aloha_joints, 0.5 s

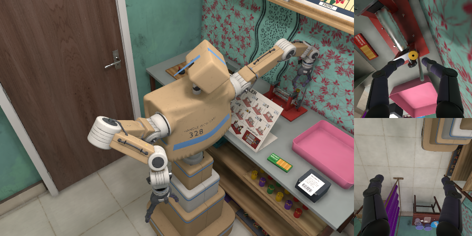R joints -13 134 16 133 -56 27 64, 274 -383 229, 0 0 -100, 0 100 0, 126, tips 0 -74 146, 0 74 147. L joints -15 119 -82 56 19 62 -5, 87 795 194, -1 -1 -100, 44 90 -1, 38, tips 0 27 146, 0 -27 147. Torso joints 504. Base. Camera 813 -694 1345, -58 43 -69, 60 80 -2
[-0.267, 2.082, -1.425, 0.973, 0.332, 1.075, -0.093, 0.30, 0.000, 0.027, 0.146, 0.000, -0.027, 0.147, -0.232, 2.337, 0.280, 2.324, -0.981, 0.477, 1.112, 1.00, 0.000, -0.074, 0.146, 0.000, 0.074, 0.147, 0.504, 0.000, 0.000, 0.000]

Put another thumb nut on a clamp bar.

[-0.261, 2.086, -1.429, 0.968, 0.331, 1.087, -0.093, 0.30, 0.000, 0.027, 0.146, 0.000, -0.027, 0.147, -0.231, 2.337, 0.280, 2.325, -0.981, 0.477, 1.112, 1.00, 0.000, -0.074, 0.146, 0.000, 0.074, 0.147, 0.504, 0.000, 0.000, 0.000]
